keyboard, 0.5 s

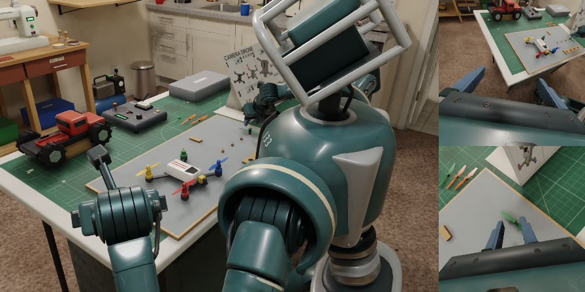R 128 601 1278, -20 77 60, 95 0 31, 34. L -167 405 501, -27 58 76, 94 1 33, 110. Base. Camera 674, 0 48 87, 100 -1 0

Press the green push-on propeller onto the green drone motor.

R> d2 f2 w4 e4
